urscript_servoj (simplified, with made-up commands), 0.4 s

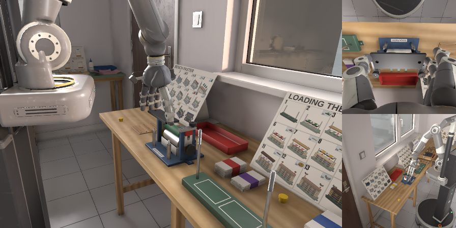R joints -14 13 8 141 -11 25 -85, 387 128 178, 7 3 -100, -26 97 1, 143, tips 0 -86 176, 30 95 176, 0 81 179, -30 95 176. Torso joints 755. Base. Camera 236 -723 463, 21 92 -32, 98 -22 2
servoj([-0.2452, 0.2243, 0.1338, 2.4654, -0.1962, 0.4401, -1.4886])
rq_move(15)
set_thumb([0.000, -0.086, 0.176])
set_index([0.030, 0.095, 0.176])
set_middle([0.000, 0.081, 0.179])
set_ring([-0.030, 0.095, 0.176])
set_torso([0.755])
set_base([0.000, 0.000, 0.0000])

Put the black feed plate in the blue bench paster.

servoj([-0.3184, 0.3829, 0.0606, 2.4788, -0.1665, 0.2444, -1.4231])
rq_move(40)
set_thumb([0.000, -0.070, 0.180])
set_index([0.030, 0.096, 0.176])
set_middle([0.000, 0.059, 0.183])
set_base([0.000, 0.000, 0.0003])
